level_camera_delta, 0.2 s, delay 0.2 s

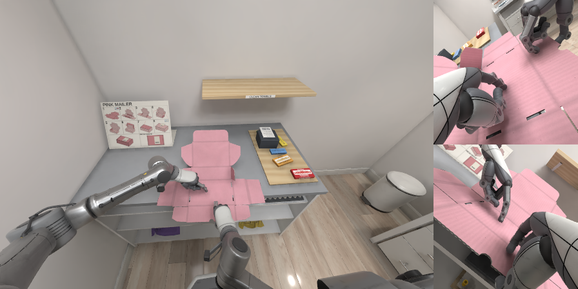R 6 686 268, -7 93 36, -18 -37 91, 24, tips 15 22 122, 17 77 123, 7 47 80, -11 43 71. L -122 674 389, 6 100 0, -98 6 -16, 0, tips 27 -85 102, 31 -119 131, 5 -44 70, -11 -41 63. Base. Head -7 42. Camera 681, 0 67 74, 100 0 0

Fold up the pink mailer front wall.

R500461528481501496490t500501500i500502501m500500501r500500501 L498507499500500504500t500500500i500512504m500500499r500500500 B500500500 E501500
